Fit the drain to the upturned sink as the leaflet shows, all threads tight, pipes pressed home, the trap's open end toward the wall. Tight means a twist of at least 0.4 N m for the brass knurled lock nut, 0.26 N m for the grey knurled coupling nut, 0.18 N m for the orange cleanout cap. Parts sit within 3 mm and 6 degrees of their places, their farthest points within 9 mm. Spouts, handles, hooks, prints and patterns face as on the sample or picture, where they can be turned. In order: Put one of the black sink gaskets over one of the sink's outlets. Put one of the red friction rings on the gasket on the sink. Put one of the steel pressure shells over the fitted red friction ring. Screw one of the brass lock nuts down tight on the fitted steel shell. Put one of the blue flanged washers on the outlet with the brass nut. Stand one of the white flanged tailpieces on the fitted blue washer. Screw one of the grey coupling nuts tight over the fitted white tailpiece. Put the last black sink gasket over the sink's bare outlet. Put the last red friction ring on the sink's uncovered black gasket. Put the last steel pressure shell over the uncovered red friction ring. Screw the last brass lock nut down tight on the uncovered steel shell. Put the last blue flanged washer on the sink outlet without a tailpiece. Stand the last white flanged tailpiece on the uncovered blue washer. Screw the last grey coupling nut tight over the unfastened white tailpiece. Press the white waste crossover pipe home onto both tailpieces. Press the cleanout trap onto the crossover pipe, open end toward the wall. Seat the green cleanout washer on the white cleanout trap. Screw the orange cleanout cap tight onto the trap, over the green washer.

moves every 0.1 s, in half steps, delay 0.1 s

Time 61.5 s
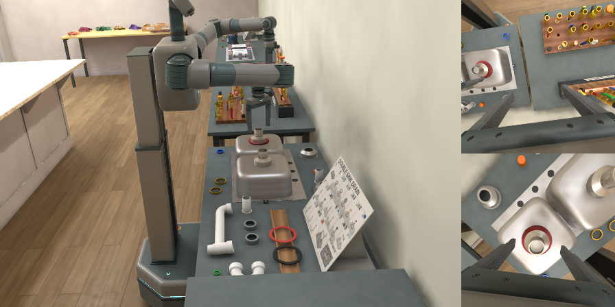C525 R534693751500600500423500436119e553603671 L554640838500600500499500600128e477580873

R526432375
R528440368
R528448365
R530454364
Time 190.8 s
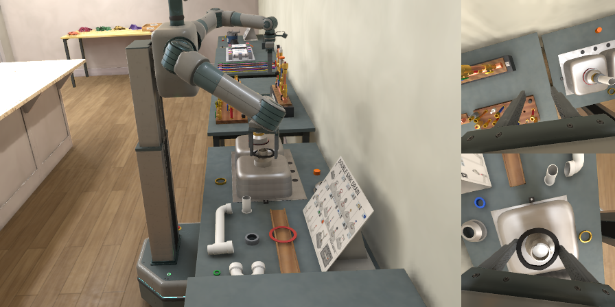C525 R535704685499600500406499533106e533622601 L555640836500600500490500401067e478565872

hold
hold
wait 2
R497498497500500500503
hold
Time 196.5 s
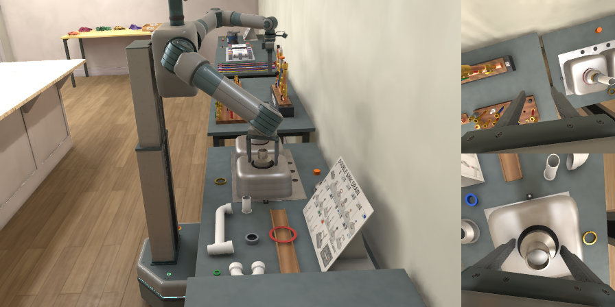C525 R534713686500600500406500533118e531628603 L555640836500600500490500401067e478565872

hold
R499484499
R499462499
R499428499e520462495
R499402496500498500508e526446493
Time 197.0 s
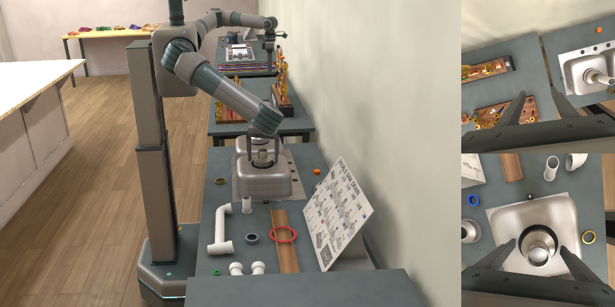C525 R534710686500600500406500533118e531627603 L556640836500600500490500401067e478565872

R499400484500492500500e523438484
R500416470500482500500
R502444449500470500500
R506466432500460500500
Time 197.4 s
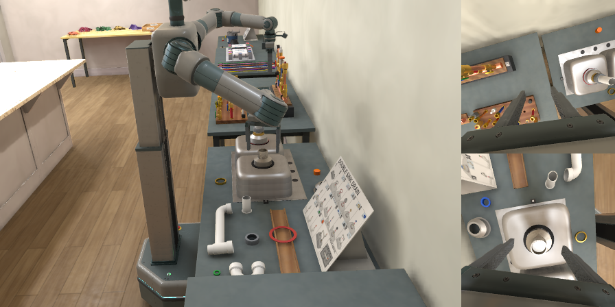C525 R534695684500600500404500528126e534618600 L556640836500600500490500401067e478566872

R508484417499454501500
R510498407499452501500
R508506400499452501500
R510512396500452500500
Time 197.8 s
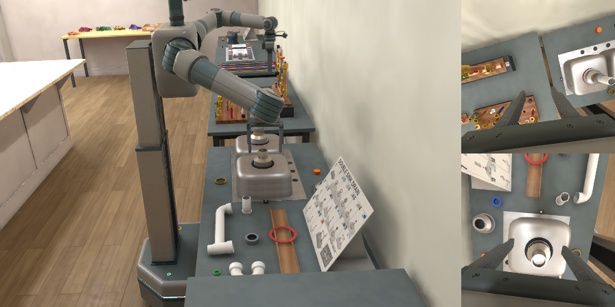C525 R536692670500600500400500502126e530610589 L556640836500600500490500401067e478566872

R510516390500452500500
R512520389500452500500e437462422
R510524387500452500500e434466428
R512528386500452500500e433468434
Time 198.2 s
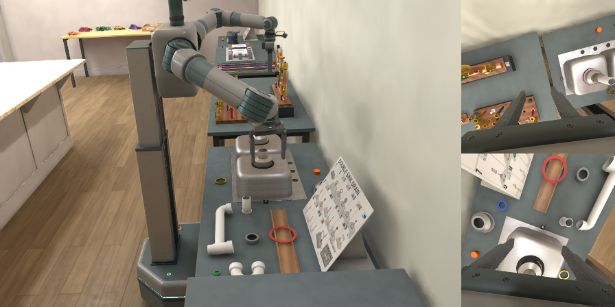C525 R538695653500600500403500475126e520605575 L555640836500600500490500401067e478566872

R512532383500452500500e433470439
R512532383500452500500
R512536383500452500500
R510538384499452499500
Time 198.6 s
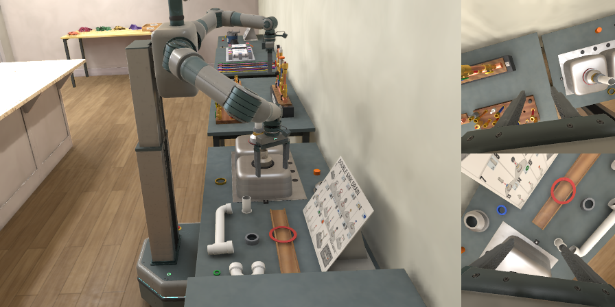C525 R540700634499600500414499449126e509599564 L555640836500600500490500401067e478566872

R510540384499452499500
R509542386499452499500
R510544387500452500500
R510546390500452500500
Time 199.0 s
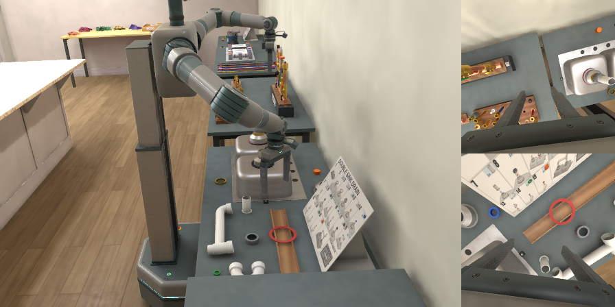C525 R542707615500600500431500428126e499597557 L555640836500600500490500401067e478565872

R510548393500452500500e478494488
R510552396499452499500
R511554400499452499500
R510558407499452499500
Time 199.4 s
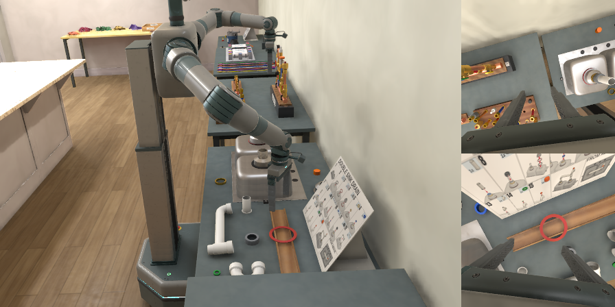C525 R544716597499600500453500412126e493596554 L555640836500600500490500401067e478566872

R508564420499452499500
R507568434499456499500
R503566456499470499500
R502556476
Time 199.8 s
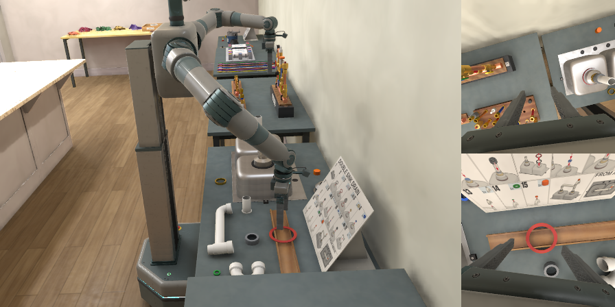C525 R546727584500600500478500403126e493598555 L555640836500600500490500401067e478566872

R499536493
R499516499500498500500
hold
hold
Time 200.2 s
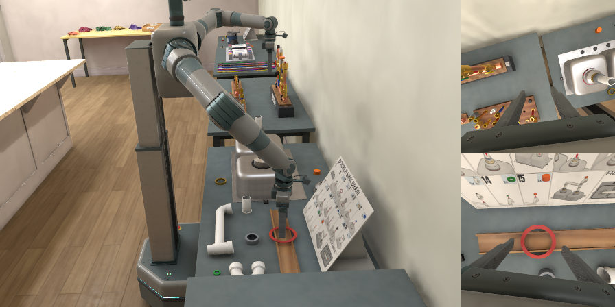C525 R546733582500600500482500402126e495602556 L556640836500600500490500401067e478566872

hold
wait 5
R497508500
R497518500
R496536498
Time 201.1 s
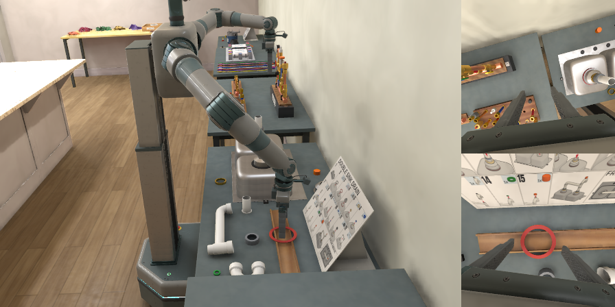C525 R546733582500600500482500402126e495602557 L555640836500600500490500401067e478566872

R497546500
R497546500
R499534499
Re512510510
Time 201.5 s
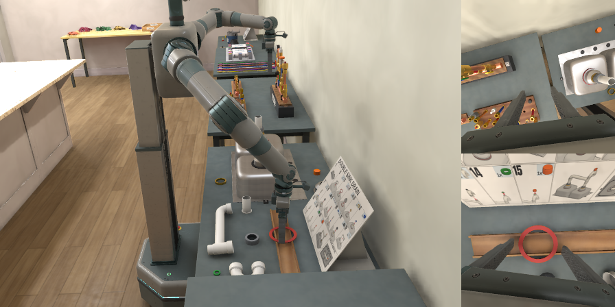C525 R546740582499600500482500402126e497606559 L556640836500600500490500401067e478566872

R499506499
hold
hold
hold
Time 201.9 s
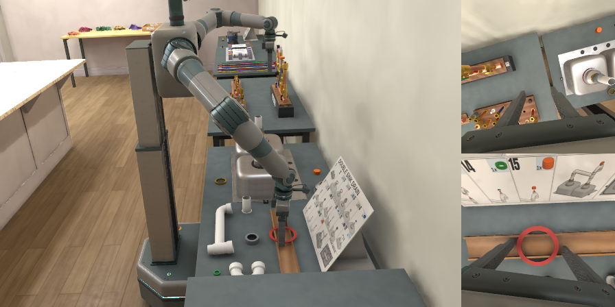C525 R545742582500600500482500402126e498607560 L555640836500600500490500401067e478566872

R499500501500500500484
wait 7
R499498501
hold
hold
R499498501500500500496
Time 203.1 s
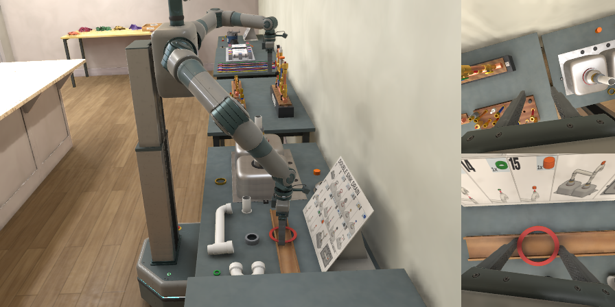C525 R545742582500600500482500402110e499608560 L555640836500600500490500401067e478566872

hold
hold
R499498499499500499497
hold
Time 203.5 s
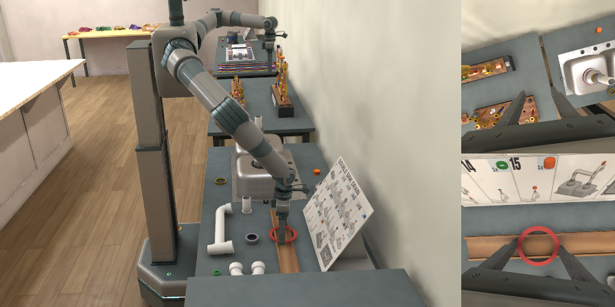C525 R545742582499600500482500402107e499608560 L555640836500600500490500401067e478566872

hold
hold
hold
R497482500
R497462503500500500503
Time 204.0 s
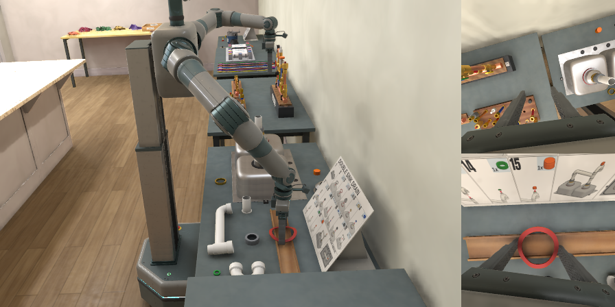C525 R546742582500600499482499402104e499607560 L555640836500600500490500401067e478566872

R498432513
R493408528
R493394555
R488392579
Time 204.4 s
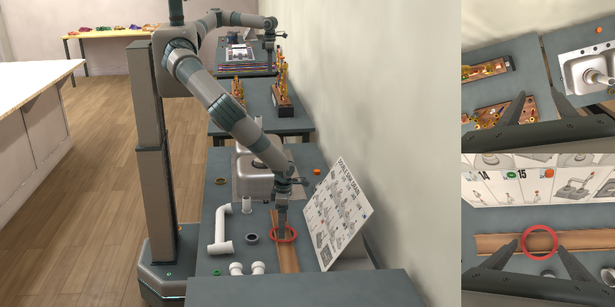C525 R545734584500600499482499402107e496602557 L556640836500600500490500401067e478566872

R486398600e502464493
R484408613501502501500e515474502
R484416618e528480510
R484424624e540486517
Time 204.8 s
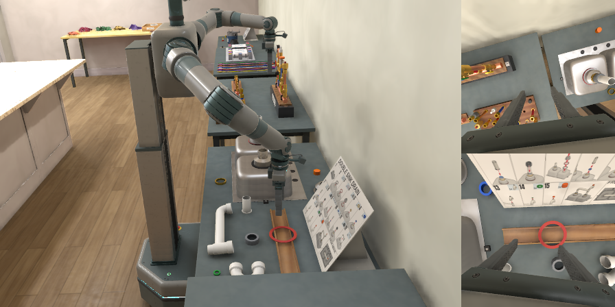C525 R544717599500600499482499402107e494596555 L555640836500600500490500401067e478566872

R483428627
R483434630
R483438632
R482442634
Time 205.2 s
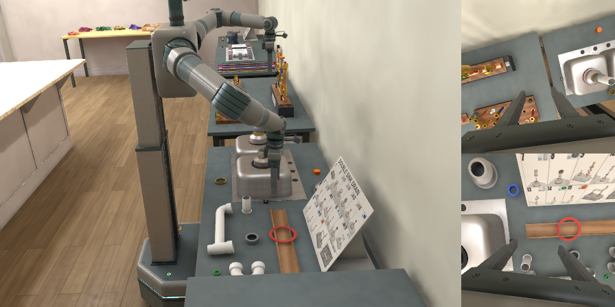C525 R541704619500600499481499402107e501594558 L555640836500600500490500401067e479566872

R482444637e587506562
R482448637e592506570
R482452637e596510583
R480458638500502500500e598514595
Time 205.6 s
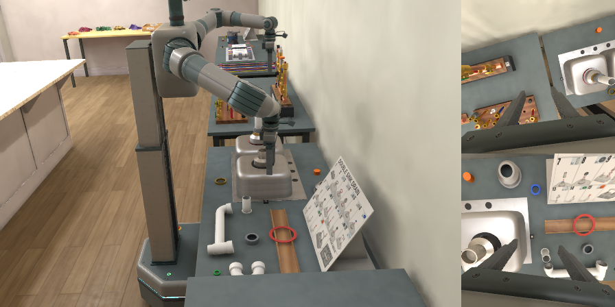C525 R539695642500600499481499402107e515595567 L556640836500600500490500401067e478566872

R479464639e597518606
R480470641e596520619
R480482641e588524623
R482496634e576532623
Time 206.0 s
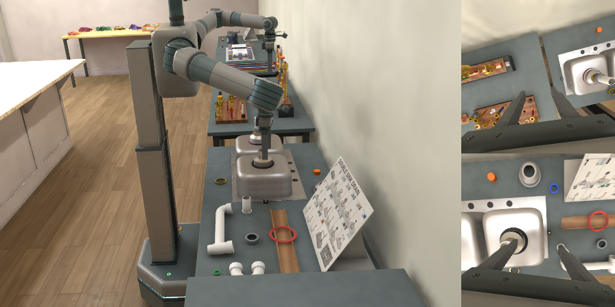C525 R536689665500600499480499402107e531598584 L556640836500600500490500401067e478566872

R486522606503500500500e551538600
R489546570
R493564534
R495572513
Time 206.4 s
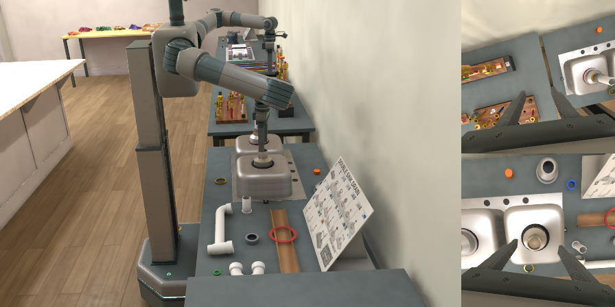C525 R534691684500600499480499402107e541604602 L556640836500600500490500401067e478566872

R497566503
R497556500
R499536499
hold
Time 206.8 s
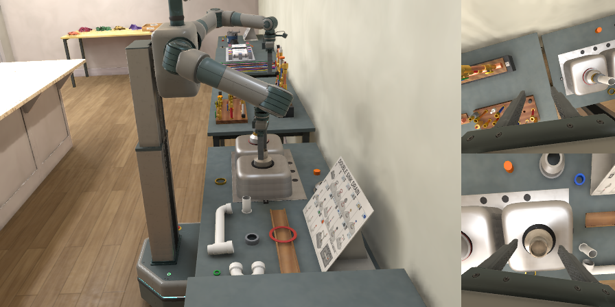C525 R533702686499600500480500402107e540611605 L555640836500600500490500401067e478566872

hold
hold
R497498497
hold
hold
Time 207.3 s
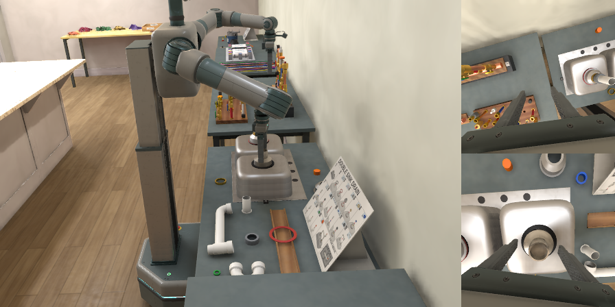C525 R533705686500600500480500402107e539613605 L555640836500600500490500401067e478566872

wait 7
R497498497500500500519
hold
hold
hold
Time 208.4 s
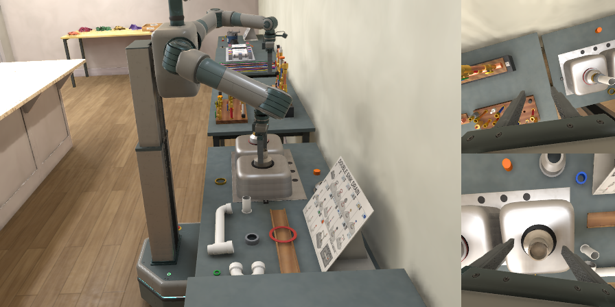C525 R533705686500600500480500402126e539613605 L555640836500600500490500401067e478566872

R499492499
R499476499
R499448499
R499416499
R499402490
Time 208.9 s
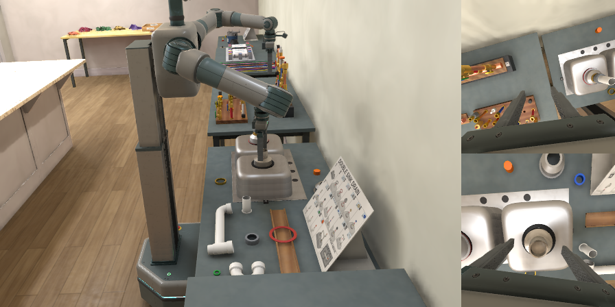C525 R533700686500600500480500402126e540611604 L556640836500600500490500401067e478566872

R499406479
R503430451e489440450
R508458417
R512488386
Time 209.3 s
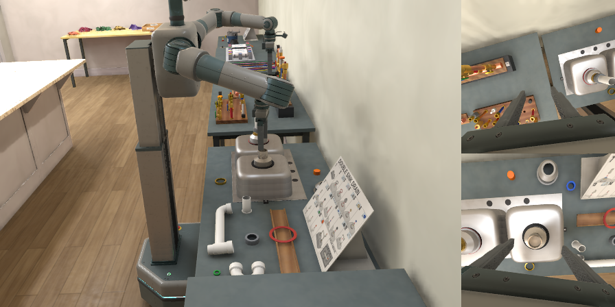C525 R534686681500600500480500402126e541601600 L555640836500600500490500401067e478566872

R511508370
R514522365
R513530366
R513538366499498499500e411486406
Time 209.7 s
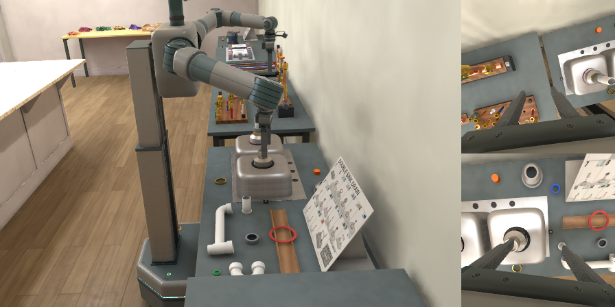C525 R536687661500600500480500402126e529596582 L555640836500600500490500401067e478566872

R513542369e412486416
R513544369e411490424
R514546370e416492436
R513550369e422492444
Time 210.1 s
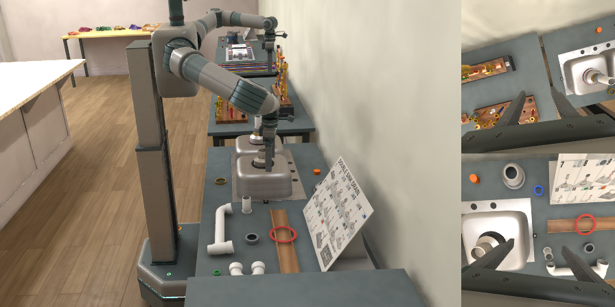C525 R539694639500600500481500402126e514594567 L555640836500600500490500401067e478566872

R512552372
R512556372
R512558375
R514560376
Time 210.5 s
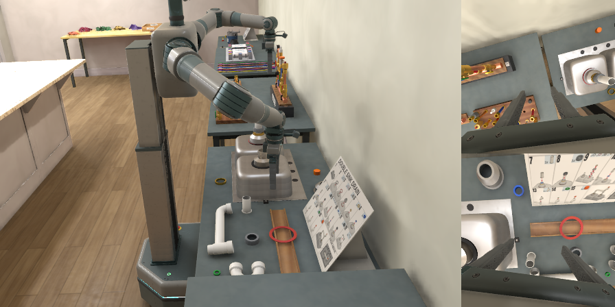C525 R541703618500600500481500402126e501593558 L555640836500600500490500401067e478566872

R512564377
R512566380500498500500
R510572384
R510578393e496518501
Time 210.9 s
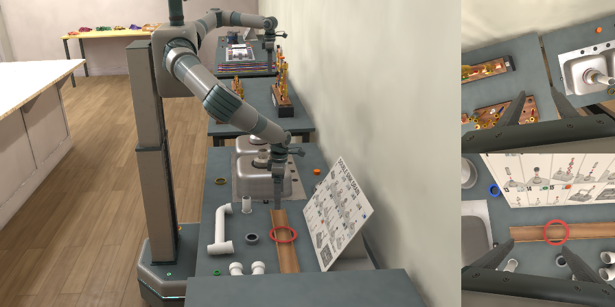C525 R544714598499600500482500402126e493594554 L555640836500600500490500401067e478566872

R508588406e514530512
R507584428
R505572458
R501548480
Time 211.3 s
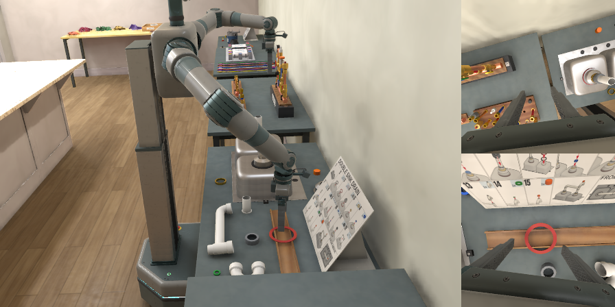C525 R545728583499600501482500402126e493598555 L556640836500600500490500401067e478566872

R500526494
hold
R499500499499500499500
hold
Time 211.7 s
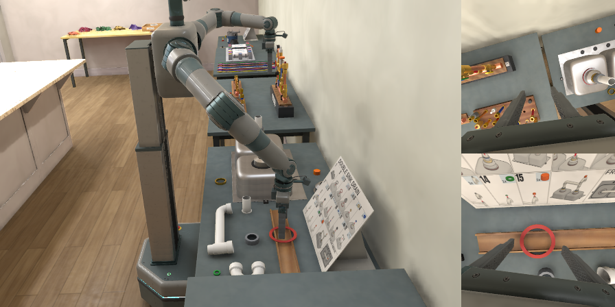C525 R545733582500600500482500402126e495602556 L555640836500600500490500401067e478566872

hold
hold
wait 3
R499508501
R497518503
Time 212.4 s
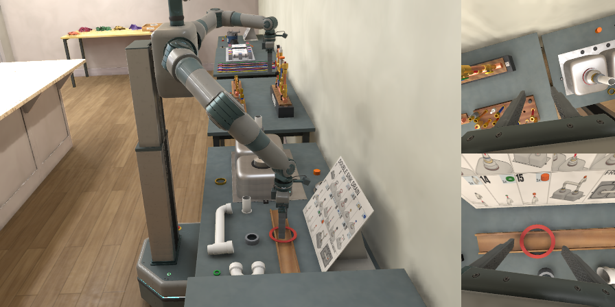C525 R546733582500600500482500402126e495602556 L555640836500600500490500401067e478566872

R498534504
R498544504
R500544503
R499534501
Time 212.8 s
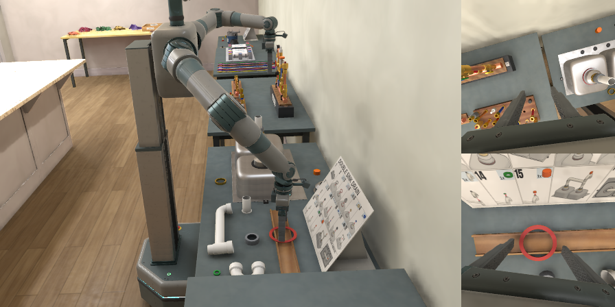C525 R545739582500600500482500402126e497606559 L555640836500600500490500401067e478566872

R500520500
hold
hold
hold
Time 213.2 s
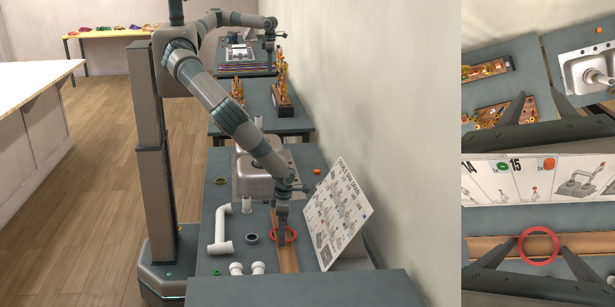C525 R546742582500600500482500402126e498608560 L556640836500600500490500401067e478566872

R497498500500500500484
hold
hold
hold
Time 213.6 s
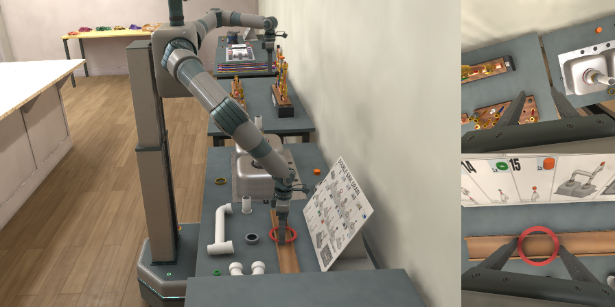C525 R545742582500600500482500402110e498608560 L556640836500600500490500401067e478566872

hold
hold
R499498501500500500496
hold
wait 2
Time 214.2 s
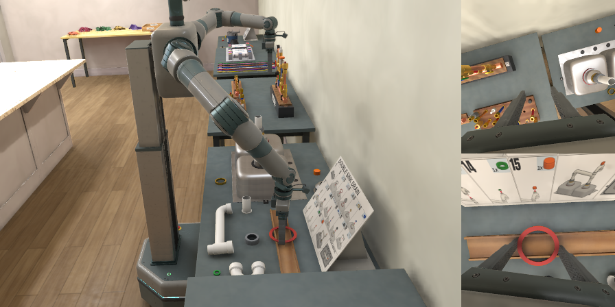C525 R545742582500600500482500402107e498608560 L555640836500600500490500401067e478566872

hold
hold
hold
R499482499
R499464501
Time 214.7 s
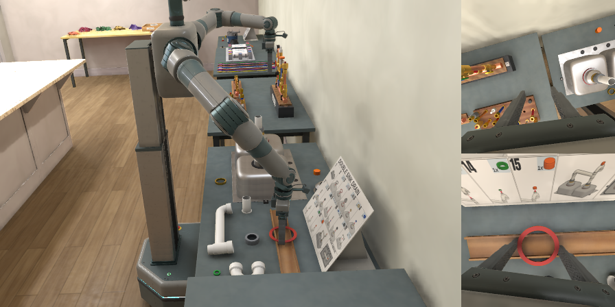C525 R545742583500600500482500402107e498608560 L555640836500600500490500401067e478566872

R497432511
R496406528
R491392555e483448478
R488392579e491452484
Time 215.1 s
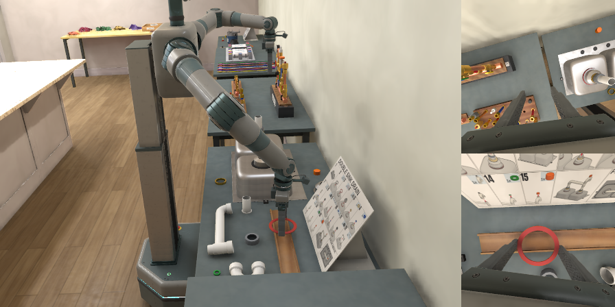C525 R545731585500600500482500402107e495603557 L556640836500600500490500401067e478566872

R486400600e502464493
R485408611e515474502
R484416618500502500500e529480511
R484422624e539490519
